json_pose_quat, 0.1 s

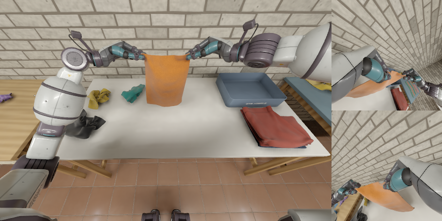R 678 -108 1221, 5 90 -43, 100 -5 -1, 0, tips 20 50 154, 24 68 156, 9 56 81. L 676 107 1221, -16 -97 -16, -99 15 6, 0, tips 21 -46 154, 25 -66 156, 9 -55 81. Base. Head 0 52. Camera 164 0 1483, 62 0 -79, 0 -100 0
{"right": {"position": [0.678, -0.108, 1.221], "rotation": [0.371, -0.614, -0.580, -0.387], "gripper": 0.000, "thumb": [0.020, 0.050, 0.154], "index": [0.024, 0.068, 0.156], "middle": [0.009, 0.056, 0.081]}, "left": {"position": [0.676, 0.107, 1.221], "rotation": [0.506, 0.509, -0.566, 0.406], "gripper": 0.000, "thumb": [0.021, -0.046, 0.154], "index": [0.025, -0.066, 0.156], "middle": [0.009, -0.055, 0.081]}, "base": [0.000, 0.000, 0.000], "head": [-0.001, 0.907]}

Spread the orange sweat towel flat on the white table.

{"right": {"thumb": [0.022, 0.061, 0.151], "index": [0.027, 0.058, 0.153], "middle": [0.009, 0.056, 0.080]}, "left": {"position": [0.676, 0.106, 1.221], "thumb": [0.022, -0.056, 0.151], "index": [0.026, -0.057, 0.153]}, "head": [0.000, 0.907]}
